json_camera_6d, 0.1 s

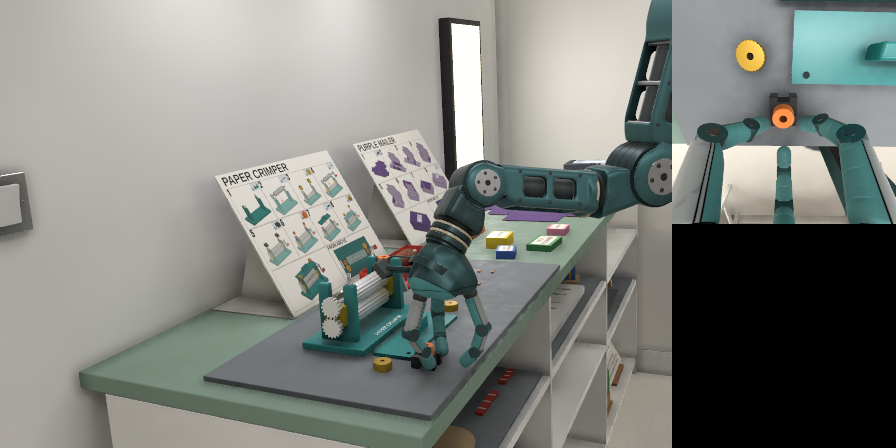R 155 184 1010, 7 98 19, 85 -16 50, 41, tips 0 -29 152, 25 14 152, -25 14 153. Base. Camera 1277, -7 -98 -19
{"arm": {"position": [0.155, 0.184, 1.010], "rotation": [-0.521, -0.124, 0.845, 0.850, -0.162, 0.500], "gripper": 0.041, "thumb": [0.000, -0.029, 0.152], "index": [0.025, 0.014, 0.152], "middle": [-0.025, 0.014, 0.153]}, "base": [0.000, 0.000, 0.000]}

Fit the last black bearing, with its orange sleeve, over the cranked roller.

{"arm": {"position": [0.155, 0.184, 1.010], "rotation": [-0.521, -0.125, 0.845, 0.851, -0.161, 0.501], "gripper": 0.041, "thumb": [0.000, -0.028, 0.152], "index": [0.024, 0.014, 0.152], "middle": [-0.023, 0.013, 0.153]}, "base": [0.000, 0.000, 0.000]}
